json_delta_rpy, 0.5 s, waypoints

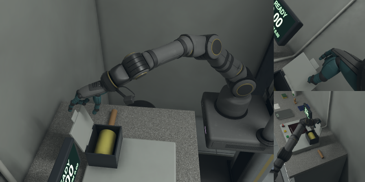R 623 321 256, 36 12 -93, 88 28 38, 41, tips 12 3 105, 13 78 106, 5 36 62. Camera 396 796 802, 9 -72 -68, -99 -11 -1

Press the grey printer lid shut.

{"arm": {"position": {"x": 10.7, "y": -0.4, "z": -31.4}, "rotation": {"roll": 0.4, "pitch": -0.6, "yaw": 0.4}, "grip": 0.52, "thumb": {"thumb_x": 0.0, "thumb_y": -1.7, "thumb_z": 0.0}, "index": {"index_x": 0.0, "index_y": -2.0, "index_z": 0.0}, "middle": {"middle_x": 0.0, "middle_y": 0.0, "middle_z": -1.0}}}
